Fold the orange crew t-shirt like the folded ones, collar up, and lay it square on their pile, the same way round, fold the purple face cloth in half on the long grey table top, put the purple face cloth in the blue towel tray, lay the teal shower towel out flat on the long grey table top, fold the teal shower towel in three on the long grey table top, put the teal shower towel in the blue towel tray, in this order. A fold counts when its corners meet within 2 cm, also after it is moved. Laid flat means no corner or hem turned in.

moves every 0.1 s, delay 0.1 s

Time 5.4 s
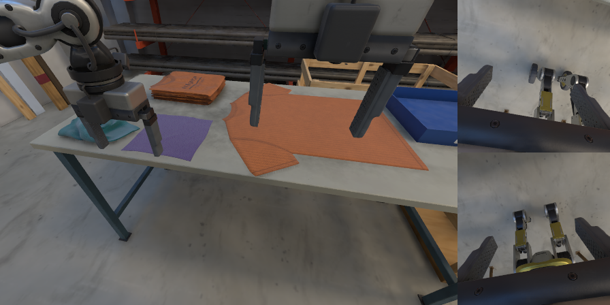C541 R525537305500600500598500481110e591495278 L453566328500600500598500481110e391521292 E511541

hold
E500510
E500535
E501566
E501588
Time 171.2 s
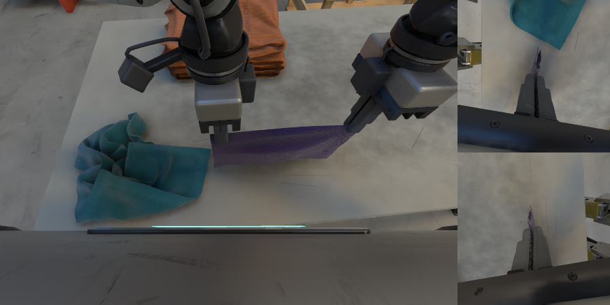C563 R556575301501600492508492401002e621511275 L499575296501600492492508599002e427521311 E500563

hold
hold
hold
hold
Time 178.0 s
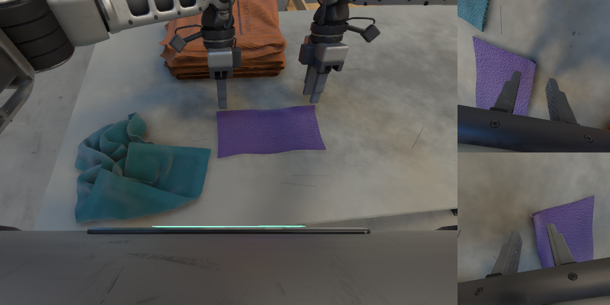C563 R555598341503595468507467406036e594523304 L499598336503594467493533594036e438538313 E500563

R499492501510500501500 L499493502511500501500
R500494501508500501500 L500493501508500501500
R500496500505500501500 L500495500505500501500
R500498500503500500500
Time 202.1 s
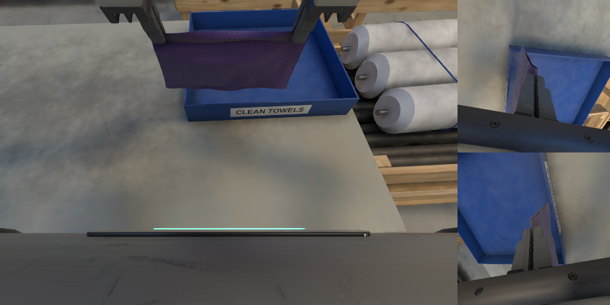C561 R531554332500596529500529404003e598495291 L474554331500596530499470596003e404512298 E500561

E500466
hold
hold
hold
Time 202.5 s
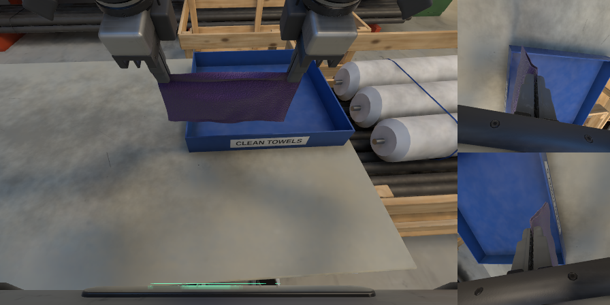C554 R531555330500596529500529404003e598496290 L474555330500596530499470596003e404513296 E500555

hold
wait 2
R501500502 L500500502
R503500511503500500500 L503500510503500500500
R507500521506500500500 L507500521506500500500
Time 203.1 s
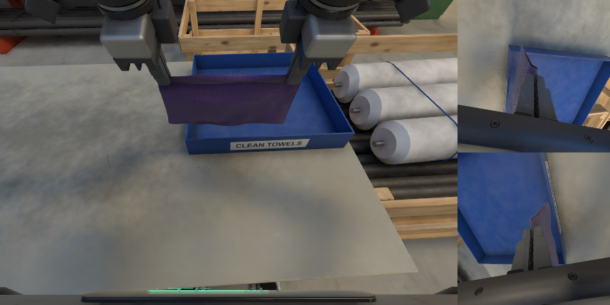C554 R531555332500595531500531405003e598497290 L474555332500595531499469595003e405513297 E500554

R510501531508499500500 L510501531508500500500
R511501538510499500500 L512501537509499500500
R511502540510499500500 L512502539510499500500
R511503540511499500500 L512502539511500500500
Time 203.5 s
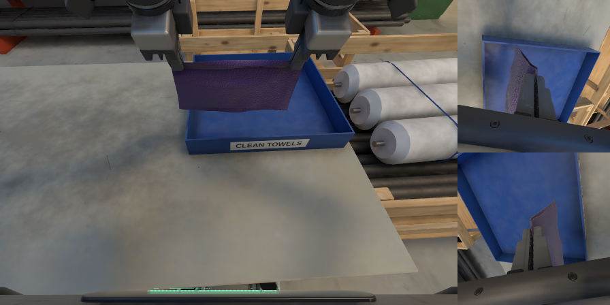C554 R536556348500590543501543410003e600500291 L479556347499590543498457590003e411514301 E500554

R510503539511499500500e501506503 L511503539512500500500
R509503539511499501500e498505504 L510504539512499500500
R508504539511499501500 L509504539511499500500
R508505539511500500500 L509504539511500500500
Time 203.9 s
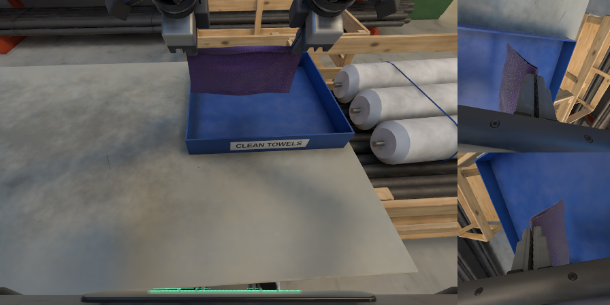C554 R540558366498582557502557418003e600504293 L483558364498582557498443582003e418517305 E500554

R507504539511500500500 L508505539511500500500
R507504539511499500500 L507505538511500500500
R506506538509499500500 L507506537510499500500
R505507537508499501500 L506507537509499500500
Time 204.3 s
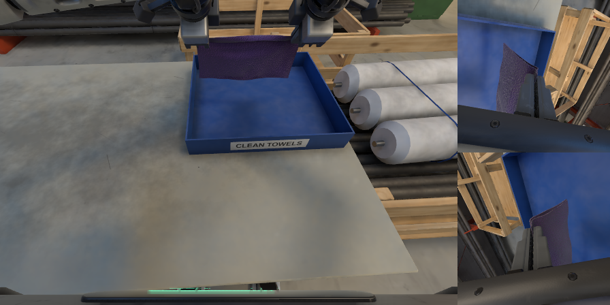C554 R543560383498572569503569428003e597509297 L486560381497572569498431572003e425520308 E500554

R505508537508499501500 L505508537508500500500
R505510537508499500500e488512511 L505510536507500500500
R504511537508500500500e485513512 L505512536507499500500
R503512537508500501500e483516513 L505512536508499500500
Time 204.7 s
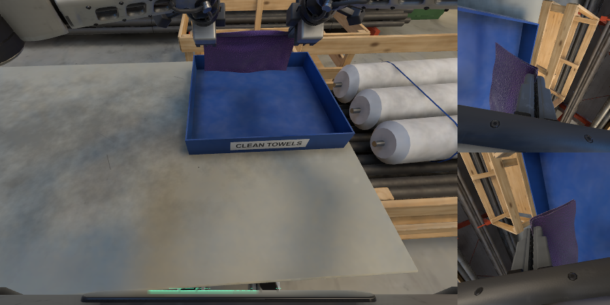C554 R545564400497564577503577436003e592515302 L489565397496565576497424565003e434525311 E500554

R503513537507499501500 L505513536508500500500
R503514537507499500500 L504515536508500500500
R502515537508499501500 L503516536508499500500
R502516535508499501500 L503516534508499500500
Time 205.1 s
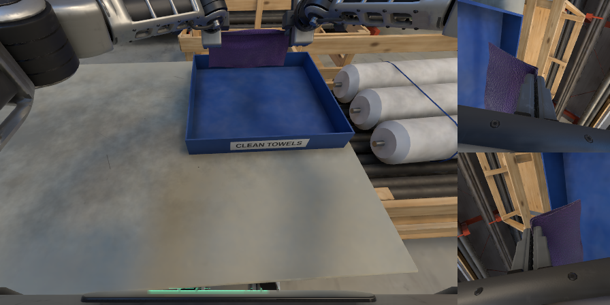C554 R547571416495555583503583445003e582524308 L490571413495556583497417556003e447533312 E500554

R501512528506500500500 L502513526506500500500
R500508519504500500500 L501508518504500500500
R499503509 L500503509
L500501502501500500500
